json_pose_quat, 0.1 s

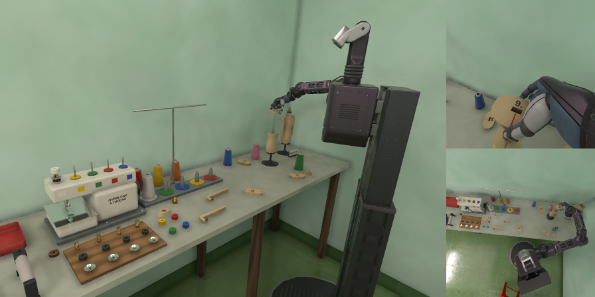R 423 -531 343, 25 43 -87, 91 -42 5, 38, tips 12 0 104, 13 64 105, 5 38 53, -8 36 47, -18 35 43. Base. Camera 107 1169 625, 34 -89 -30, -93 -37 5
{"arm": {"position": [0.423, -0.531, 0.343], "rotation": [0.119, -0.810, -0.527, -0.229], "gripper": 0.038, "thumb": [0.012, 0.000, 0.104], "index": [0.013, 0.064, 0.105], "middle": [0.005, 0.038, 0.053], "ring": [-0.008, 0.036, 0.047], "little": [-0.018, 0.035, 0.043]}, "base": [0.000, 0.000, 0.000]}

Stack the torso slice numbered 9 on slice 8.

{"arm": {"position": [0.424, -0.530, 0.341], "rotation": [0.117, -0.812, -0.524, -0.228], "gripper": 0.023, "thumb": [0.015, 0.017, 0.104], "index": [0.014, 0.048, 0.102], "ring": [-0.008, 0.035, 0.047]}}
